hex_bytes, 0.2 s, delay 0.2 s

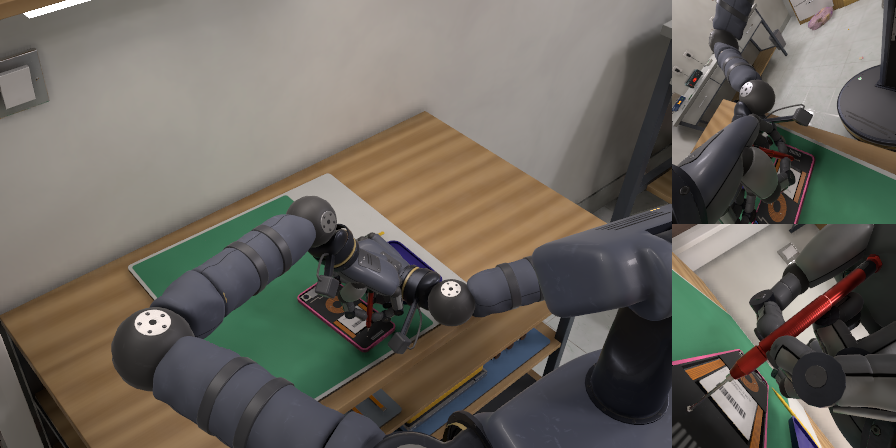R 26 959 977, -51 64 58, -65 -73 23, 0, tips 35 65 102, 20 42 63, 5 40 64, -10 38 59, -22 37 55. L 77 944 849, -5 100 3, -100 -5 -7, 0, tips 18 -34 106, 20 -54 108, 7 -46 62, -10 -43 56, -22 -42 51. Base. Camera 1796, 2 66 75, 100 -2 0

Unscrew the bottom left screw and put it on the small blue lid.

800800800800800800FFF80080080080080080080080080080080080080080080080180F7E47FF8037D4FFF800800800800800800800800800800800800800800800800800800
